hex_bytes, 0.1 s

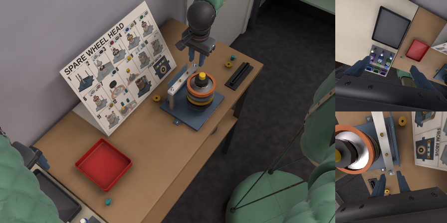R 96 894 789, 0 100 0, -81 0 59, 30. L -332 718 252, 0 100 0, 47 0 88, 110. Camera 1903, -1 84 54, 100 1 0

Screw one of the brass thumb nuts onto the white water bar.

7A67D97E58007FF767AFE800800800800800800000
